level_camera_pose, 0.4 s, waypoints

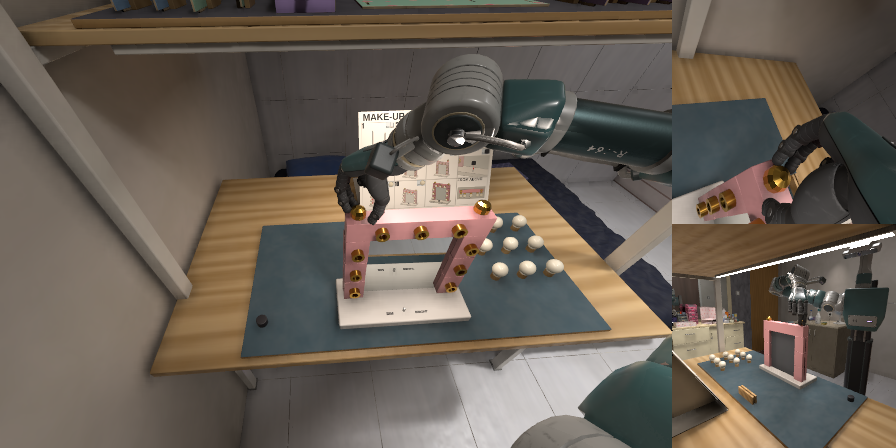R 41 304 338, 0 100 0, -71 0 70, 32, tips 15 23 124, 24 70 126, 6 70 125, -10 40 65, -22 40 59. Base. Head -17 45. Camera 593, 0 71 71, 100 0 0
R510576335500600500429500570032t500500500i500500500m500500500r500500500l500500500 B500500500 E500500

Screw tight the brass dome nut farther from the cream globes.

R510576334499600500427500569031t500501500i500498500m500499500
